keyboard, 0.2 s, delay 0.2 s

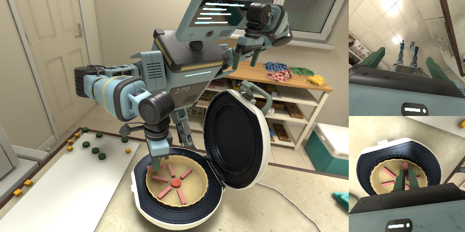R -26 460 420, 0 100 -1, -29 1 96, 11. L 334 261 851, 0 100 0, -85 0 -53, 110. Base. Camera 571, 4 55 84, 100 -7 0

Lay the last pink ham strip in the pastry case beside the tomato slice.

R> d37 r1 s10 e10 x1
